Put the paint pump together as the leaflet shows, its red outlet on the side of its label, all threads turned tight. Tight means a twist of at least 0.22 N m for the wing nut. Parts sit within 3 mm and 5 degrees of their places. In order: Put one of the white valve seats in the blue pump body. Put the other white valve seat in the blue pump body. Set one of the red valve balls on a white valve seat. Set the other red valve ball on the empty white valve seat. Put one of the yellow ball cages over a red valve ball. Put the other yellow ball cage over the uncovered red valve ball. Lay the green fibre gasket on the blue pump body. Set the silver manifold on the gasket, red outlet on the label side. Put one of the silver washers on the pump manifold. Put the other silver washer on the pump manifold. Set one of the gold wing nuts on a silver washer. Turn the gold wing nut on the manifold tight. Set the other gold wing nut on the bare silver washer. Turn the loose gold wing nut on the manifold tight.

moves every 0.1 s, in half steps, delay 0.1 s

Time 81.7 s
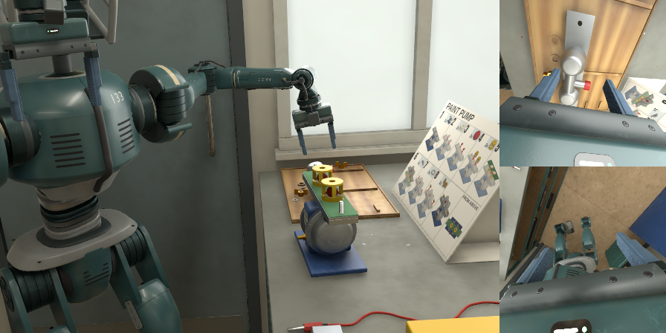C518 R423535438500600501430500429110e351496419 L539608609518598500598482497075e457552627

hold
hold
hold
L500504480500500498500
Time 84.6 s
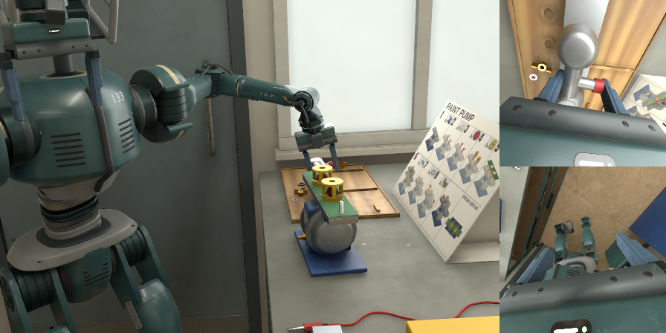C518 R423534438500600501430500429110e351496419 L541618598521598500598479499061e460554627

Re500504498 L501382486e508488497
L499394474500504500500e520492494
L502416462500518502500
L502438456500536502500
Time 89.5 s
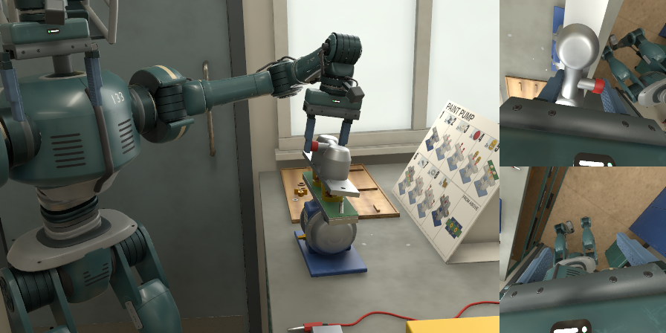C518 R423535437500600501430500429110e351496419 L529579511481598498402481491061e514549578

hold
L498498500500500498500
L496500500501500492500
L494502499501500486500
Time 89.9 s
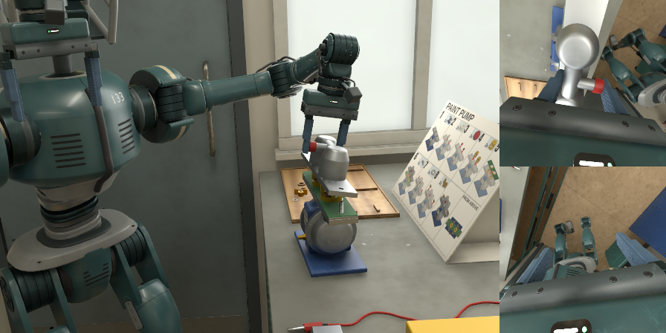C518 R423535437500600501430500429110e351496419 L528579511482598498402482491061e514549579

L494502499500500484500
L496502500502500482500
L498502500502500482500
L498500500500500484500
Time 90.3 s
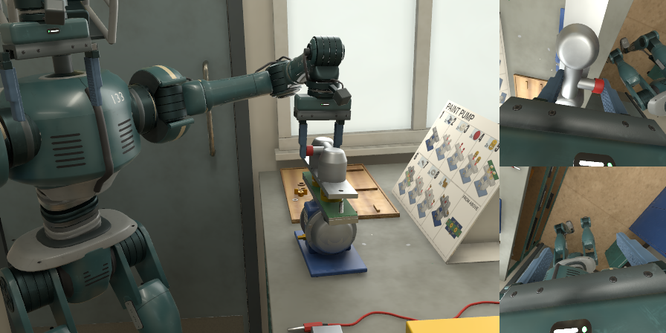C518 R423535438500600501430500429110e351496419 L527581510495600499401495491061e513549580

hold
L500496500
hold
hold
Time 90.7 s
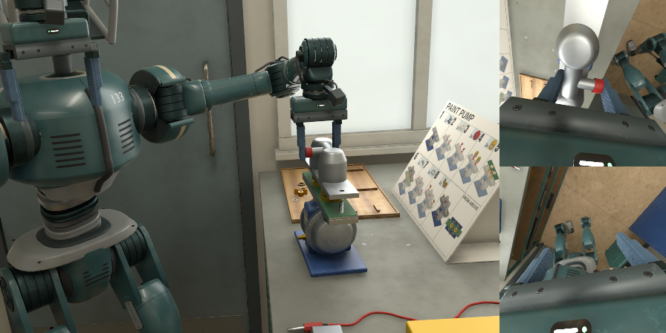C518 R423535438500600501430500429110e351496419 L527581510500600499400500491061e513549581

L500498498502500498500
L500498496
L502498500
hold
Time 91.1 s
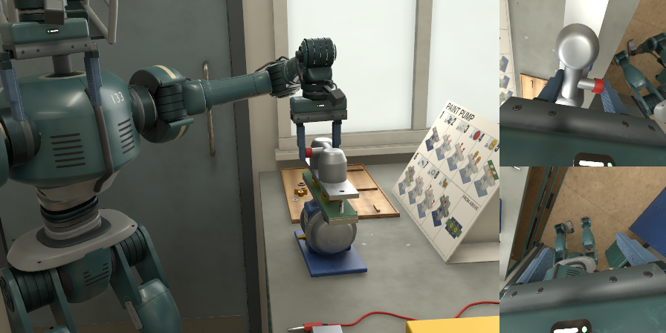C518 R423535438500600501430500429110e351496419 L527581510500600500400500491061e513549580

L500496504
L496496504
L496496500
L496498498
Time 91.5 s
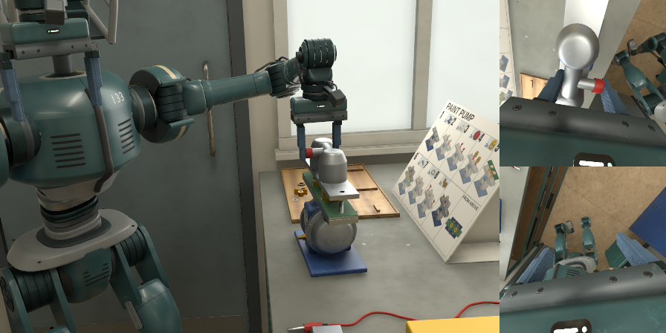C518 R423535438500600501430500429110e351496419 L527582511500600500400500491061e513549581

L498498498
L502498500
L502502500
L500506500
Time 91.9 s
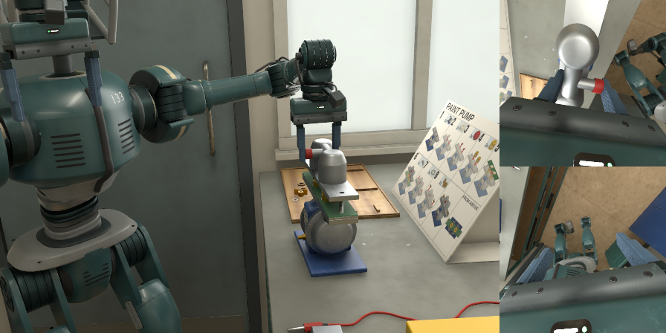C518 R423535438500600501430500429110e351496419 L527582510500600500400500491061e513549581

hold
hold
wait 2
L500500500
L500504500
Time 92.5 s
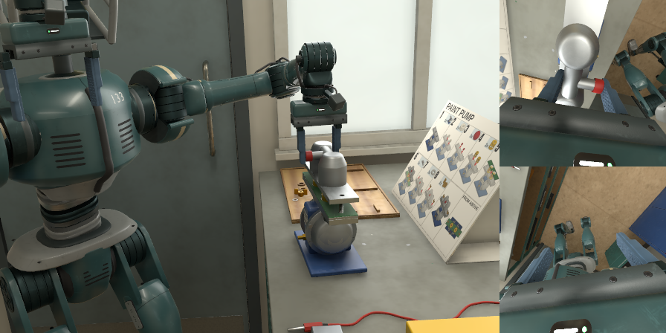C518 R423535437500600501430500429110e351496419 L527583510500600500400500491061e513549581

L500506500
L500506500
hold
hold
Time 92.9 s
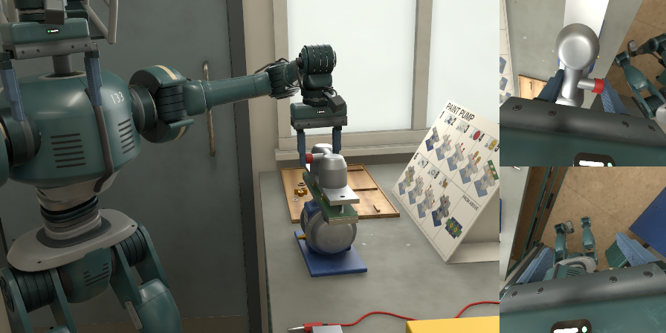C518 R423534438500600501430500429110e351496419 L527585511500600499400500491061e513550582

hold
L500492498504500500500
L498484498506500501500
hold
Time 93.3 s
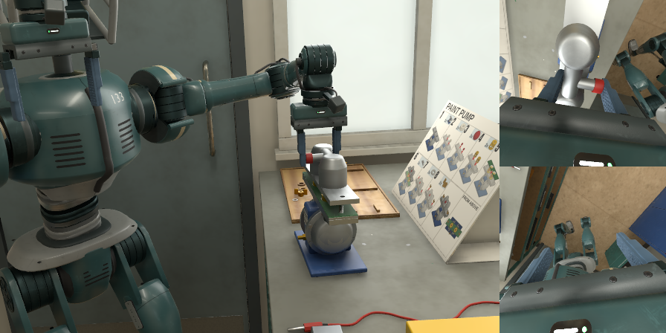C518 R423535438500600501430500429110e351496419 L527584510500600501400500491061e513550581

L500492500
L502498500500500498500
L502500500
hold
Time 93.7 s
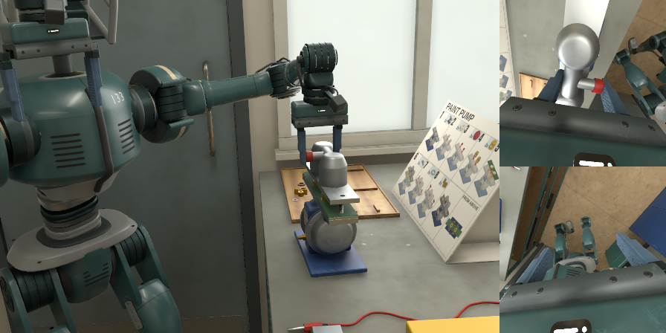C518 R423535438500600501430500429110e351496419 L527584510500600502400500491061e513549580

L500498502
hold
L498498502
hold
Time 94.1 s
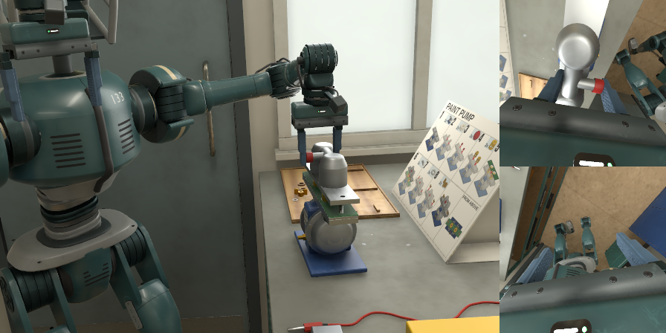C518 R423535438500600501430500429110e351496419 L527584511500600502400500491061e513549580

L496498500
hold
L496498498
L500496496
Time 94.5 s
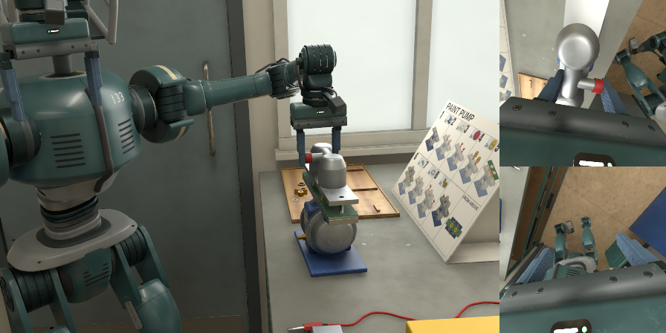C518 R423535438500600501430500429110e351496419 L527584511500600502400500491061e513550581

L500496496
L502496498
L502498498
L502498500
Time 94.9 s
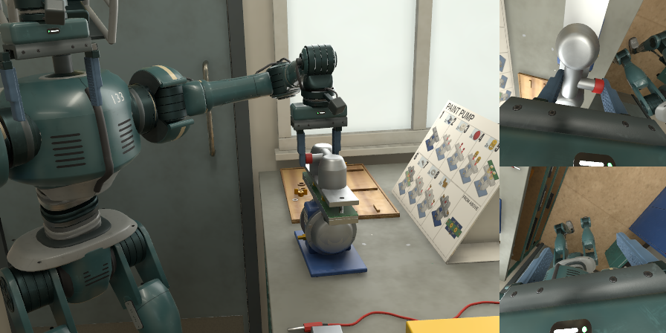C518 R423535438500600501430500429110e351496419 L527585510500600503400500491061e513550580

L500498502
L500502502
L500504500
hold
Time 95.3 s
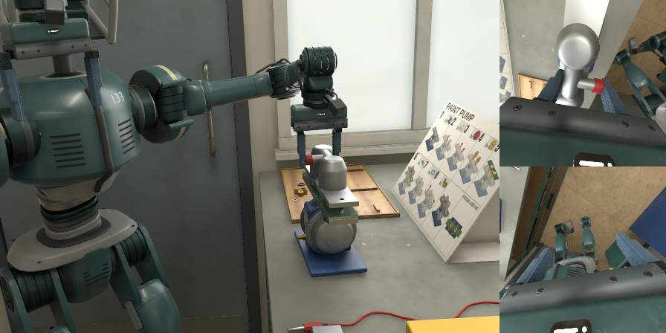C518 R423535437500600501430500429110e351496419 L527586510500600502400500491061e513550581

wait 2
L500496500
L500498500
L500504500
L500510500e498498504
L500514500e498500504
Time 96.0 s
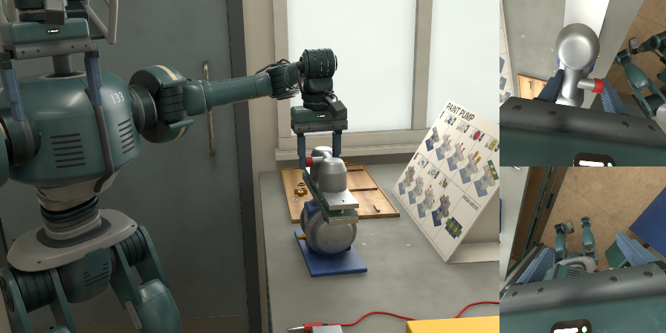C518 R423535438500600501430500429110e351496419 L527587510500600502400500491061e513550581

L500512500e498500504
L500506500
L500500500
hold
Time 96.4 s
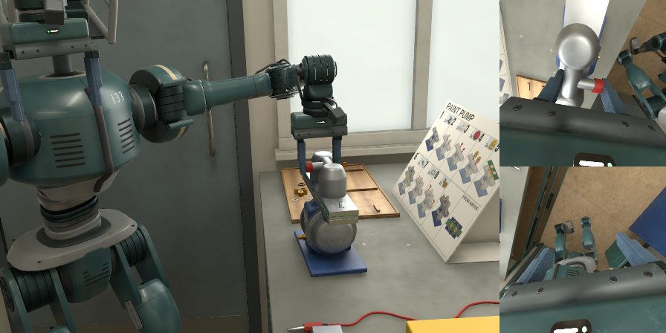C518 R423535437500600501430500429110e351496419 L527589510500600503400500491061e513550581

hold
L500504500498500500510
hold
hold
hold
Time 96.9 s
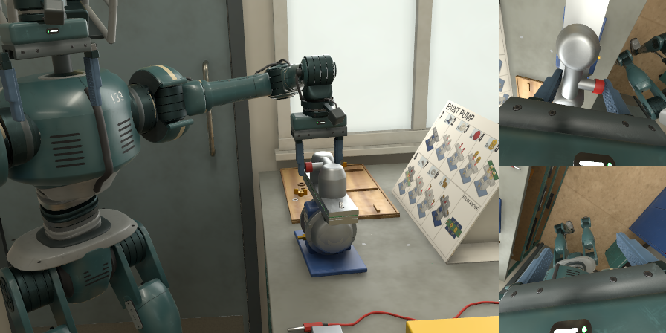C518 R423535438500600501430500429110e351496419 L527590510501600502400501491071e513550581

L500486500
L500462500
L499442506500500500460
L498430520500498500500
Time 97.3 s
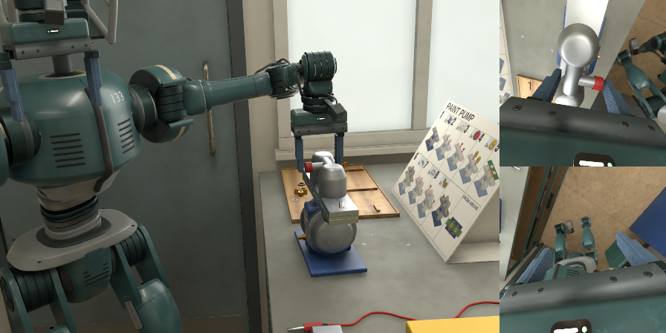C518 R423535438500600501430500429110e351496419 L527586510500600502400500491071e513549581

L494444541500482502500
L492478563500458502500
L490510585500444500500
L490530598500440500500
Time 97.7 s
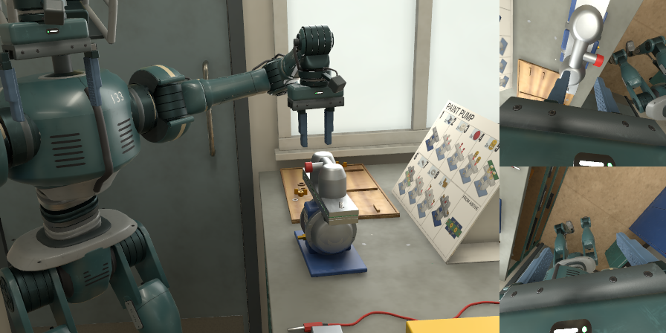C518 R423535437500600501430500429110e351496419 L526576517500600502402500482043e510548586

L488540604500438500500
L488544604500438500500
L488544604500438500500
L488542606500440500500e411524573
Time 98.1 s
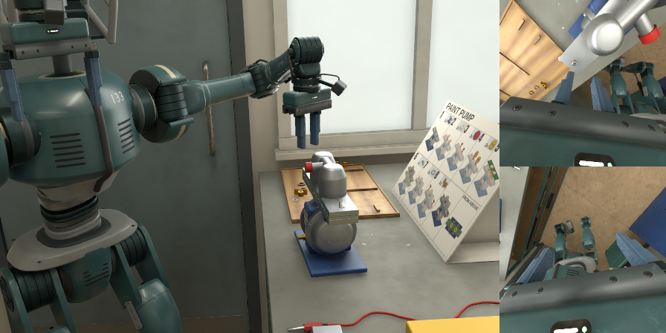C518 R423535438500600501430500429110e351496419 L524583541499600501424500435031e497553606

L488542606500440500500e408524565
L488544604500438500500e403506558
L488546602500438500500e402480550
L490550598500438500500
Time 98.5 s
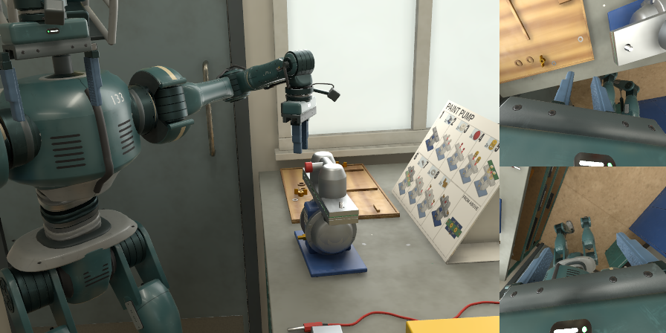C518 R423534438500600501430500429110e351497419 L521593563499600500461500408031e476557621

L490558585502444498500
L493572571502454498500
L495584553500470500500
L497596534500486500500e480506506
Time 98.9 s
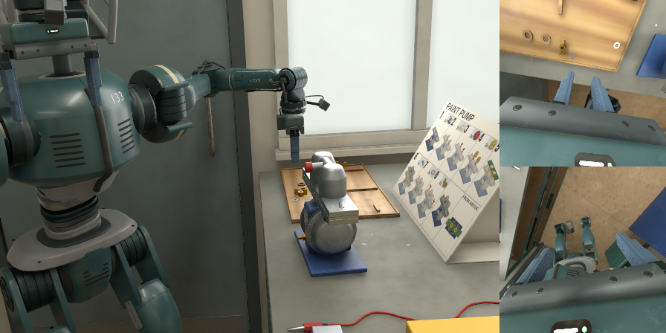C518 R423535438500600501430500429110e351496419 L519606582500600500502500400031e459554627

L498590518e496510502
Re500500502 L499574508e504508500
L500548502e506504497
hold
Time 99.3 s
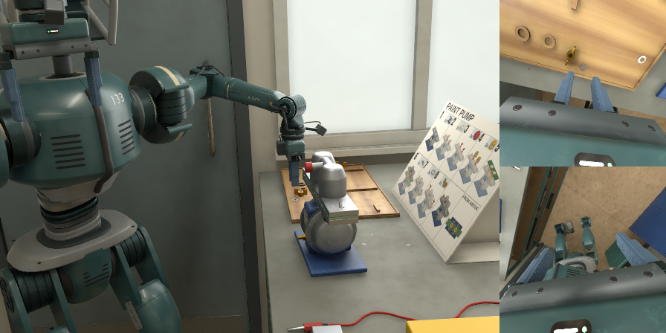C518 R423535438500600501430500429110e351497419 L518623587500600500508500400031e457555627

hold
L500500498
hold
L500512500500500500494
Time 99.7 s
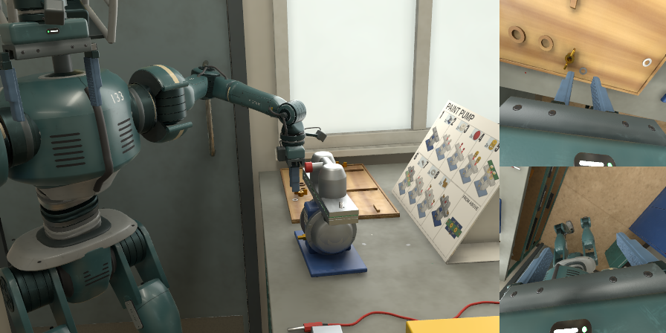C518 R423535437500600501430500429110e351496419 L519627587500600500508500400031e457555627

L500532498
L500542498
L500540500
L500528500
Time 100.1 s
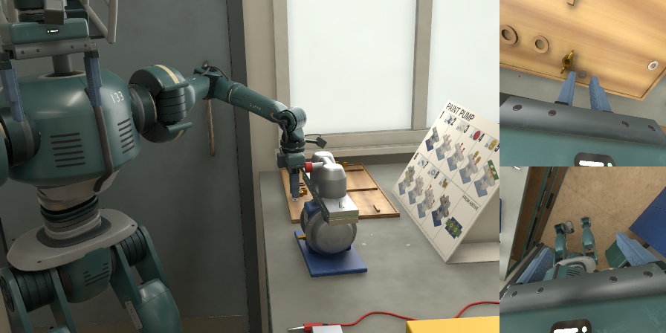C518 R423535437500600501430500429110e351496419 L519633587500600500508500400025e459555627

L500512500
hold
hold
L500504500
L500502500500500500483
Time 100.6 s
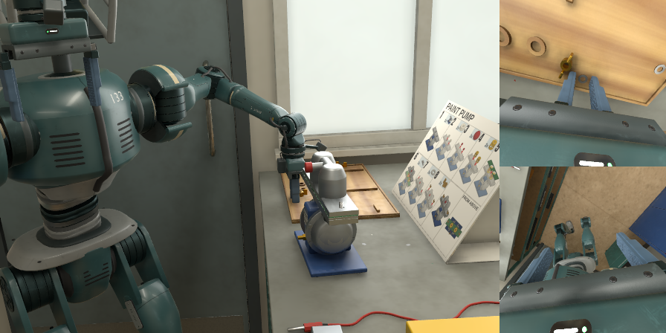C518 R423535437500600501430500429110e351496419 L518636587500600500508500400025e460555627

hold
hold
hold
hold
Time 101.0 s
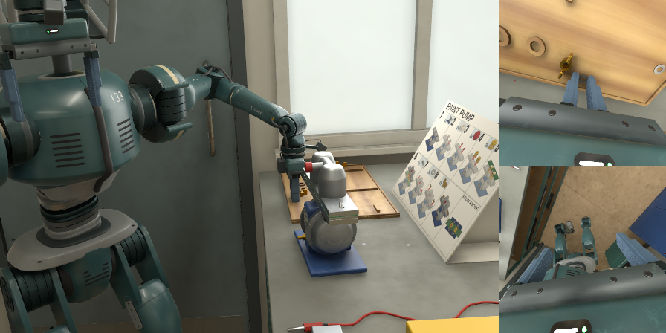C518 R423535437500600501430500429110e351496419 L518636587500600500508500400015e460555627

hold
L500476500e488506503
L501450494
L505428473
L511418449
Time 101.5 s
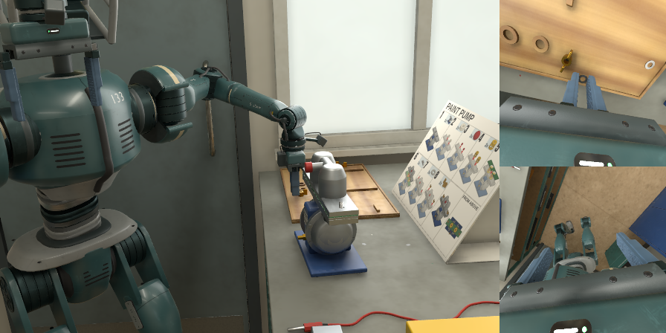C518 R423535438500600501430500429110e351496419 L519629586500600500508500400015e458556627

L517416428e547504487
L518420418
L519422414
L519424414500498500500
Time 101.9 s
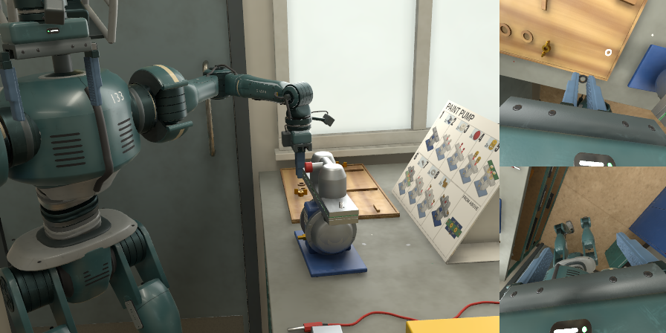C518 R423534438500600501430500429110e351496419 L522611570500600500508500400015e467555624

L519424414
L517424414
L516428418
L515434426
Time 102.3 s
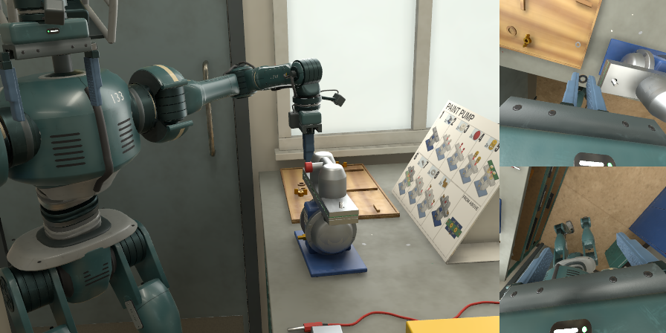C518 R423535438500600501430500429110e351496419 L526594552500600500509500400015e485554616

L512452442
L510474461
L504498481
L502514496
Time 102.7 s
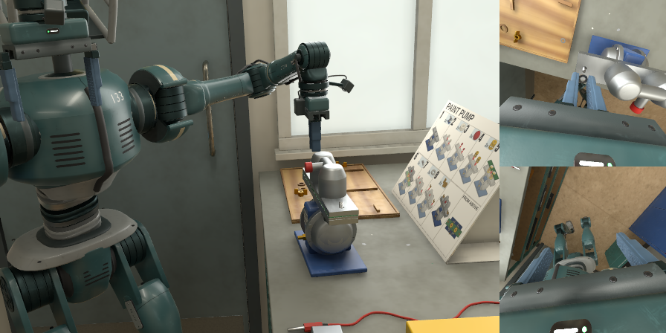C518 R423535437500600501430500429110e351496419 L529585540500600500509500400015e497553605

L500514500
hold
hold
hold
L498518500
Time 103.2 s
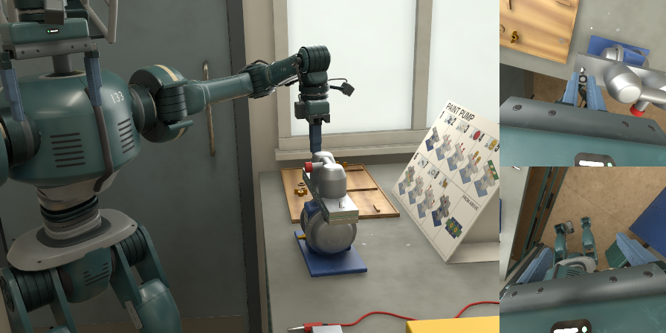C518 R423535437500600501430500429110e351496419 L529588540500600500509500400015e497553605

L498536500498500500500
L498538500
L498528500
L500514500
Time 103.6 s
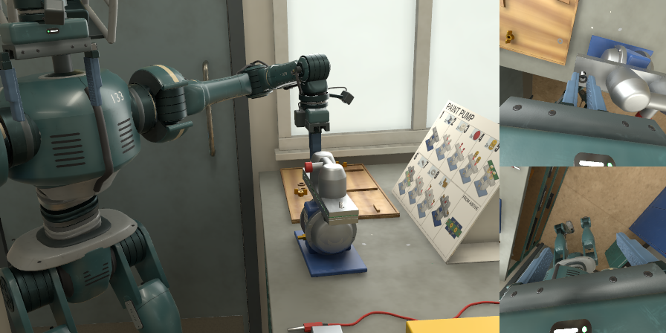C518 R423535438500600501430500429110e351496419 L528593540500600500509500400015e496553607

hold
hold
hold
L500508500
L500514500500498500510
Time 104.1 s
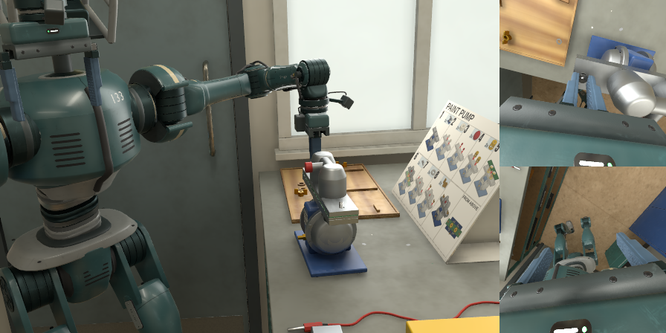C518 R423535438500600501430500429110e351496419 L528595540500600499509499400015e495553607

L500510500
L500504500500500500500
hold
L500496500
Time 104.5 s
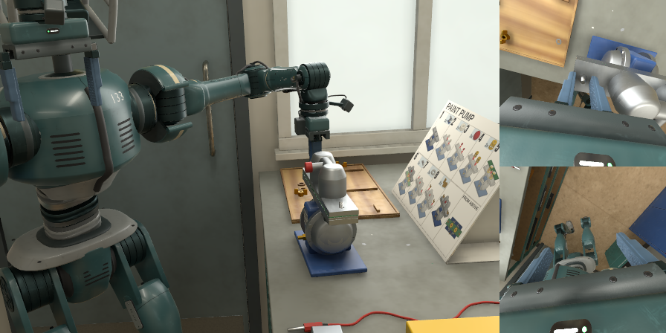C518 R423535438500600501430500429110e351496419 L528597540500600500509500400025e495553607

L500480500
L500468504500496500505
L501474514500474500500
L504488522500450500500
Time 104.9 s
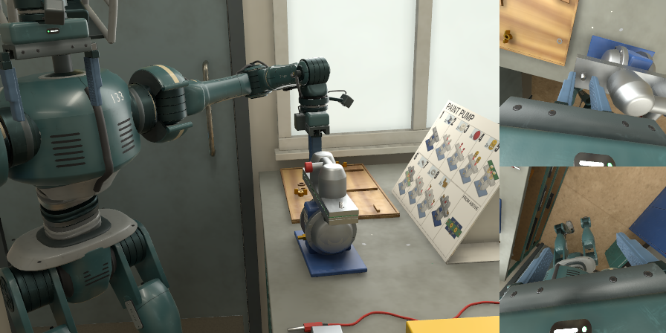C518 R423535437500600501430500429110e351496419 L528593541500600500510500401029e495553607

L505496528500440500500
L505498528500438500500e485506516
L505498530500436502500e485506516
L505498530500436502500e485504514
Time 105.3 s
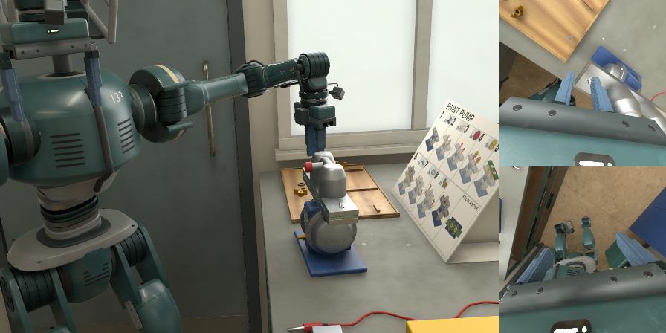C518 R423535437500600501430500429110e351496419 L529592546501600500549499413030e492553610

L505500528500436500500e485502516
L505502528500438500500e485502514
L505504526500438500500e487500511
L504506524500436502500e487502509
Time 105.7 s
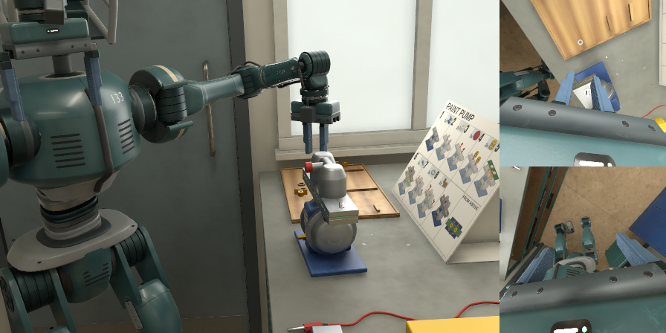C518 R423534438500600501430500429110e351496419 L530592552500600499584499446030e489554613

L504508520500436500500e489500509
L502514518500442500500e489500509
L502528518500464500500e487500511
L504546518e485500514
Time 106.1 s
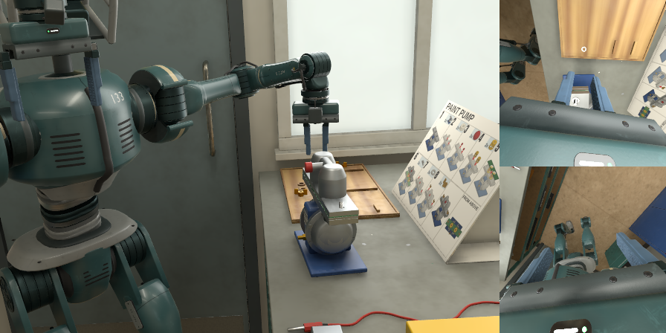C518 R423535437500600501430500429110e351496419 L531594557500600500599500489030e486554615

L503570512e487498511
L501586506e493498507
L500580502e500500504
L500560500e502500498
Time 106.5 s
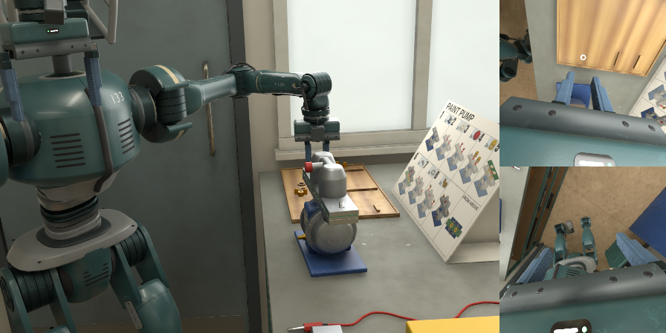C518 R423535438500600501430500429110e351496419 L532605559500600500600500495030e483554617

L500532500
L500510500
L500500500
hold
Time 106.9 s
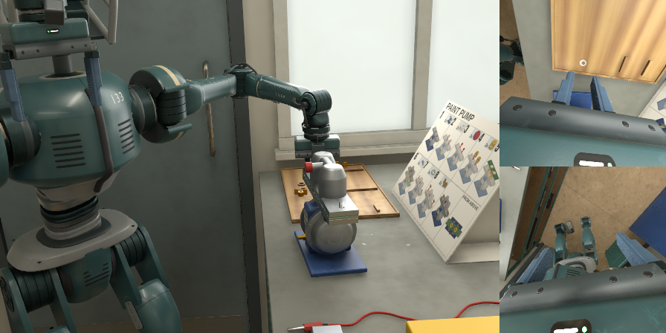C518 R423535437500600501430500429110e351496419 L532616559500600500600500494030e483554617

L500502500
L500518500
L502538500
L502554500
L500560500
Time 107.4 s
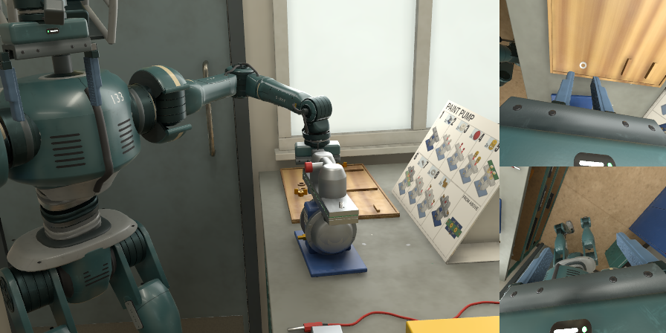C518 R423535438500600501430500429110e351496419 L532622559500600500600500494030e484554616

L500558502
L500552500
L500542500
L500530500
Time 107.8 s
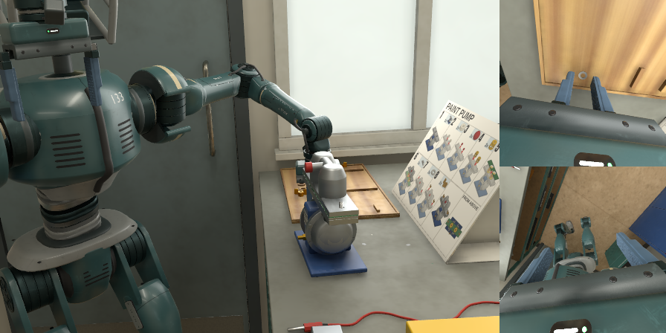C518 R423535438500600501430500429110e351496419 L532634559500600500600500494030e486553615

L500516500
hold
hold
hold
L500504500
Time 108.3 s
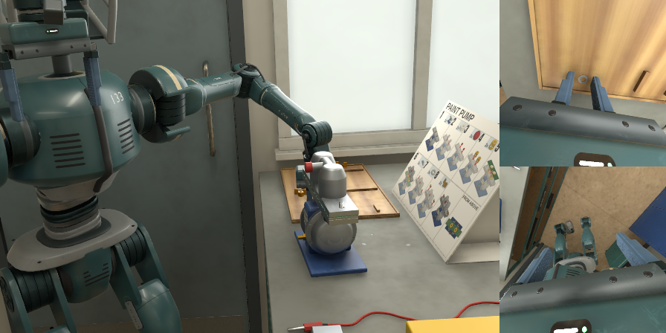C518 R423535437500600501430500429110e351496419 L532636560500600500600500494030e487553614

L500502500500500500478
hold
hold
hold
hold
